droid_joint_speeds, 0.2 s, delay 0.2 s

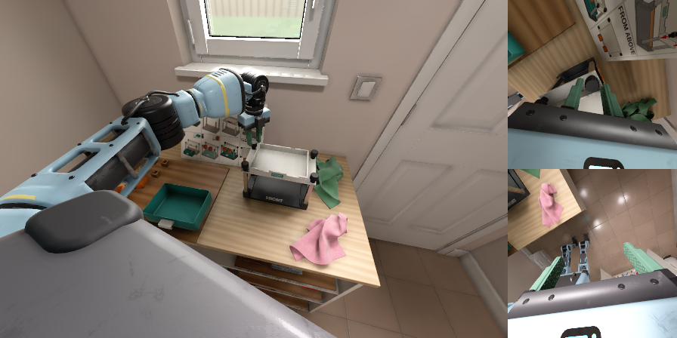R joints 149 58 -88 112 -55 113 -118, 350 -288 458, 1 1 -100, 0 -100 -1, 110. L joints 109 28 -87 50 -92 91 -94, 649 293 197, 0 0 -100, 90 -44 0, 33. Torso joints 461. Base. Head 27 44. Camera 152 38 582, 64 33 -70, 46 -89 0

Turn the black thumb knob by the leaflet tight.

[0.00, 0.00, 0.00, 0.00, 0.00, 0.00, 0.00, 0.00, -0.01, 0.00, 0.03, 0.02, -0.04, 0.01, 2.10, 0.70, 0.000, 0.000, 0.000, 0.00, 0.00, 0.00]
